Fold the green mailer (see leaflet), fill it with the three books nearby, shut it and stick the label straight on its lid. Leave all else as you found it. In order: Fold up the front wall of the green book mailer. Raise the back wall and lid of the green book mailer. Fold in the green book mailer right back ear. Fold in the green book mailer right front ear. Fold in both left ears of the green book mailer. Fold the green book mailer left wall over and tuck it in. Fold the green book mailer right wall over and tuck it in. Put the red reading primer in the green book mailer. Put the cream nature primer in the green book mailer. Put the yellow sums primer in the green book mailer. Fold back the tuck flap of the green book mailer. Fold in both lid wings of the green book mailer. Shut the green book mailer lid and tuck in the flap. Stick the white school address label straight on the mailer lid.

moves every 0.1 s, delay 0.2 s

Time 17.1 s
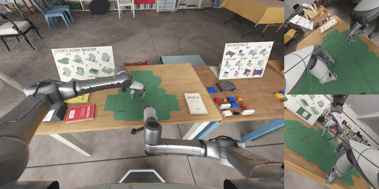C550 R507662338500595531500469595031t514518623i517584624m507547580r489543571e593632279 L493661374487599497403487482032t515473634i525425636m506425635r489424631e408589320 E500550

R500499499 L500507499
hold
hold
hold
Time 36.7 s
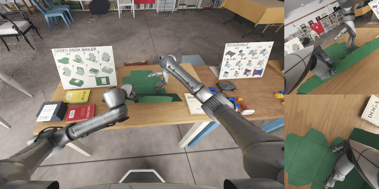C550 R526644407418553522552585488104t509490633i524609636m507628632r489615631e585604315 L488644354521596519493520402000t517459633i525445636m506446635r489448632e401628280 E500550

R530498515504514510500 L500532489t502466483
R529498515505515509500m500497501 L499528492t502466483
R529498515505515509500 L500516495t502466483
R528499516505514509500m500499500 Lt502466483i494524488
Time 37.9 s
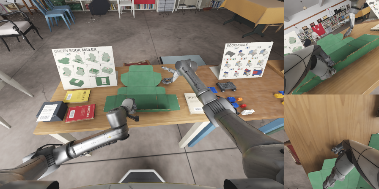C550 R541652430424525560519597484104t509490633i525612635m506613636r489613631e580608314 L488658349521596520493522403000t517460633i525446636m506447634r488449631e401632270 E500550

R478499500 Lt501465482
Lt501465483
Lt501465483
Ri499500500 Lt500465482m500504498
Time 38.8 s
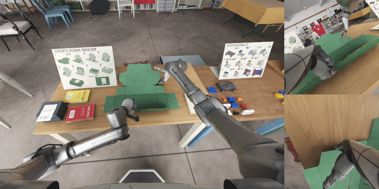C550 R529652430425526561520597484104t509490633i524613635m506613636r489613631e575608315 L488658349521596520493522403000t517460633i525446636m506447634r488449631e401632270 E500550

Lt500465482
Ri500501500 Lt500465482
Lt500465482i493524487
L500499499500500500500t500465482
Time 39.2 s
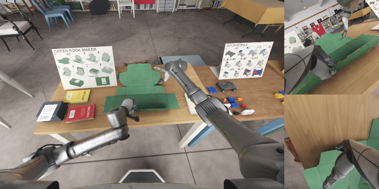C550 R529651430425525561520597484104t509490633i524613635m506613636r489613631e575608315 L488658349521596520493522403000t517460633i525446636m506447634r488449631e401632270 E500550

Lt500465482
Lt500465482
L500500499t499465482
Lt499478491i496515493m500502499r501503498
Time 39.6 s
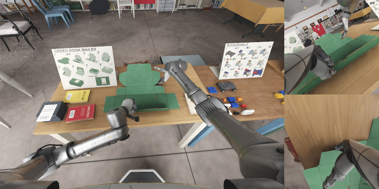C550 R529651430425525561520597484104t509490633i524613635m506613636r489613631e575608315 L488658349521596520493522403000t517460633i525446636m506447634r488449631e401632269 E500550

Lt500496499i499503499m500501500r500501500
Lt500501500i499500500m500499500r500499500
Li499499500
Li499499500m500498500r500499500
Lt500500499i499498500m500498500r500498500
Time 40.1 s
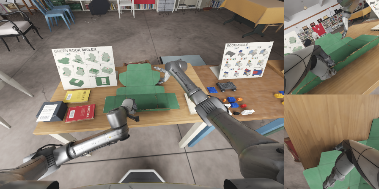C550 R529651430425525561520597484104t509490633i524613635m506613636r489613631e575608315 L488658348521596520493522403001t516463634i526445636m506446634r488448631e401632269 E500550

Lt500503499i500495499m500496500r500496500
Lt499507500i501486501m500490501r500489500
Lt498510500i500485499m500487501r500484501
Lt498510501i499487500m500486501r500482500
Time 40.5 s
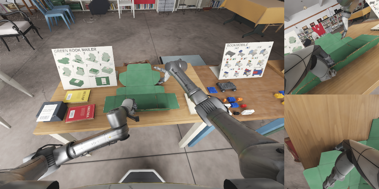C550 R529651430425525561520597484104t509490633i524613635m506613636r489613631e575608315 L488658348521596520493522403009t516466633i526439635m506441634r488444631e401632269 E500550

Lt498510500i499490499m500487500r500489500
Lt498510500i500490500m500488500r500489500
Lt499509500i500491500m500490500r500489500
Lt499505500
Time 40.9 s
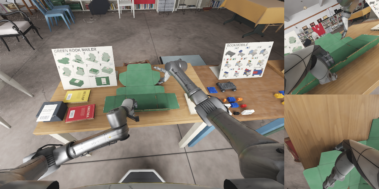C550 R529651430425525561520597484104t509490633i524613635m506613636r489613631e575608315 L488658348521596520493522403042t514480634i525421635m506422635r488424631e401632269 E500550

Lt500501500m500497500
Lt500499500
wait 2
L500500500499500501500t500499500
L501503503495499502500
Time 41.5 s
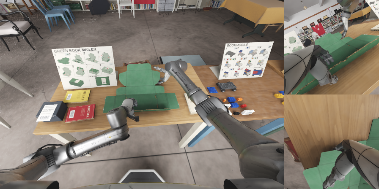C550 R529651430425525561520597484104t509490633i524613635m506613636r489613631e575608315 L488658349521596520493522403048t513482634i525418635m506417635r488417631e401632269 E500550

L502504505493498503500
L503502505492498504500
L503501504492498504500
L503501505492498504500
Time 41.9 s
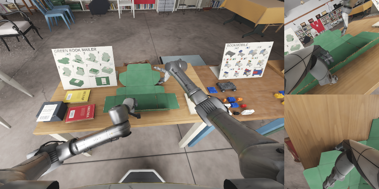C550 R529651430425525561520597484104t509490633i524613635m506613636r489613631e575608315 L489660350517598511494513401048t513481634i525418635m506417635r488417631e404632274 E500550

L503501505492498504500
L503500505492498504500
L502501504492498504500
L502501504492498504500
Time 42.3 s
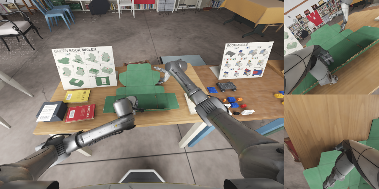C550 R529651430425525561520597484104t509490633i524613635m506613636r489613631e575608315 L489661352511599500497500400048t513481634i525418635m506417635r488417631e409630281 E500550

L502503504494498503500
L501507502
R498491497502498499500 L500511499e501500501
R495473493507495497500 L500514499500500500500e499500499
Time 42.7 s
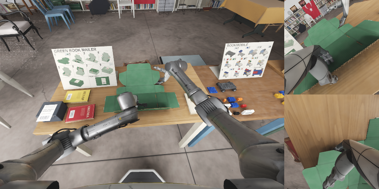C550 R529651430425525561520597484104t509490633i524613635m506613636r489613631e575608314 L490663353507599491500491400048t513481634i525418635m506417635r488417631e413629285 E500550

R494460488511491494500 L500512499
R494460484513489493500
R494467480514489493500 Li500499501m500498502
R494471477514488493500 Lm500497502
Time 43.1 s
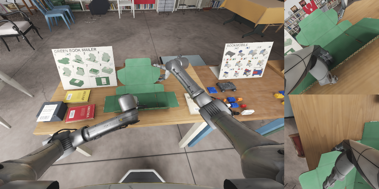C550 R527639425420524555528596500104t509490633i524613635m506613636r488616630e582611311 L490666354507600493500493400047t513481634i525418635m506419634r488417631e413630286 E500550

R494473474514488493500r501496501 Li500498501
R494477471514488494500r501495502 L499510497m501496503
R495481469514488493500r501494502e523507482 Li501496501m501495503
R495484467513488493500e524506481 Lt500500501m501494503
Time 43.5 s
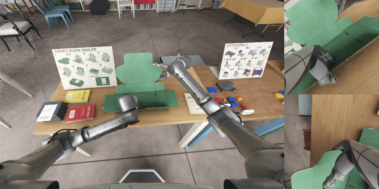C550 R525627412414522545537588528104t509490633i524613635m506613636r489616630e590615304 L490665355507600495500495400045t513481634i524420635m506420634r488417631e412630286 E500550

R495487465513488493500r500493502e522507480 Li501495501m501493503
R496492463513488493500e521508477 Li501494501m501492503
R496495463513489494500r499493502e520508475 Lt500499500
R496499462513489494500r499492502 Lm501491503
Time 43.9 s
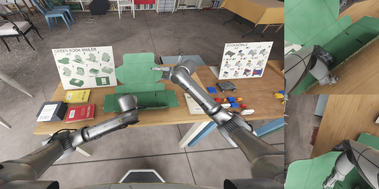C550 R523622399410524536540577549104t509490633i524612635m506613636r490616631e600618295 L490665355507600494500494400046t513482635i525419635m506420634r488417631e412629286 E500550

R497503463513488493500 Li500494501m501491504
R497507463513488493500r499492502
R497511465513488494500 Lm501491504
R499514466513489494500
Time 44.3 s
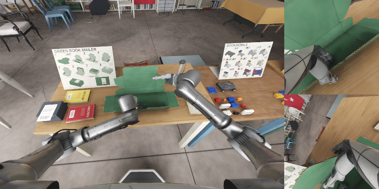C550 R522624383408528526538561570104t509490633i524612635m506613636r489613631e608622283 L490666355507600494500494400047t513481635i525417636m506418634r488417631e412630286 E500550

R499516469512489494500r499496501 Lm501491504
R500516472511490494500r498497501e516500476
R501516475511491494500 Lm501490504
R502515476510491495500r499498500
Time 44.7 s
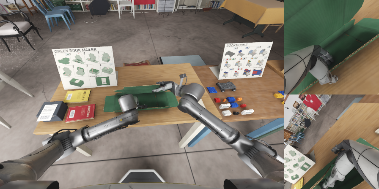C550 R522630369407533517531542585104t509490633i524612635m506613636r489611632e615624271 L490666355507600494500494400048t513481635i525416636m506418635r488417631e412630286 E500550

R501512480508492496500r499499500
R500507489504496498500r499498500 Lm501489504
Li501497500
Lm501488504
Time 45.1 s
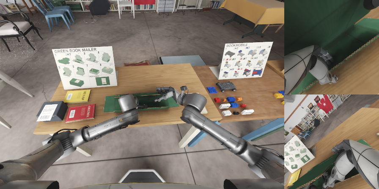C550 R523635362408537512524529593104t509490633i524612635m506613636r490615631e618623264 L490666355507600494500494400048t513481635i525416636m507418635r488417631e412630286 E500550

Rr497494502
R500499504496502501500 Li500498500
R499493515491506504500r497493502 Li500499500m501487504
R498488525487510506500
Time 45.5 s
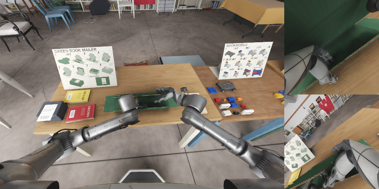C550 R523635362408537513525530592104t509490633i524612635m506613636r489614631e618623265 L490666355506600494500494400048t513481635i525415636m507418635r488417631e412630286 E500550

R497485530486511507500 Li500500499
R497486531486511507500e485497529
R498488531487511507500r499501500e485496528 Li500501500m501486504
R499491530487511507500r500502500 Li500502500
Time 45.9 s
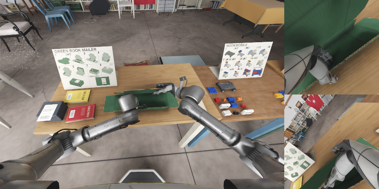C550 R522629376407530521534552578104t509490633i524612635m506613636r487609632e613624275 L490666355506600494500494400048t513481635i525415635m507419635r488417631e413630286 E500550

R500494531487511507500r500503499 Lm501485504
R501496531487510506500r501503499
R501498531487510506500 Lm501485504
R502501531487511506500r501502500 Lm501484504
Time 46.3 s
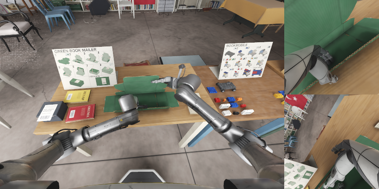C550 R522626388408525528538567563104t509490633i524612635m506613636r487612632e605622286 L490666355506600494500494400047t513481635i525417635m507418635r488417631e413630286 E500550

R503504531487511506500r501501500
R505507530488511507500e485493521
R508509528488511507500e487493519 Lm500483504
R517510525488511506500
